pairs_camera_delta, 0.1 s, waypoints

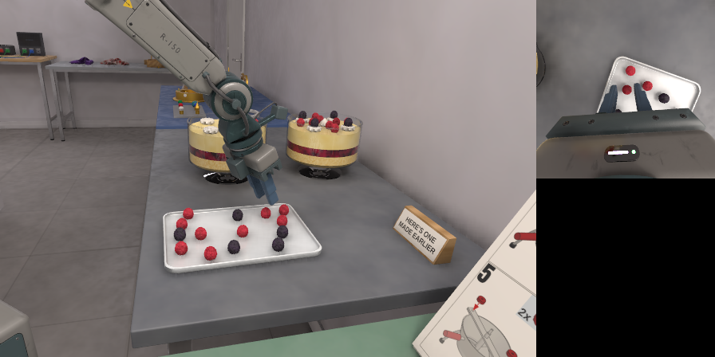R -5 32 748, 28 76 59, 64 30 -70, 30. Base. Camera 360, 4 -93 -37

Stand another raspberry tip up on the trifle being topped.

position x=+1 y=+30 z=+12 rotation rx=-0.2 ry=+0.3 rz=+0.2 | base forward=+0 left=+0 turn_left=-0.1
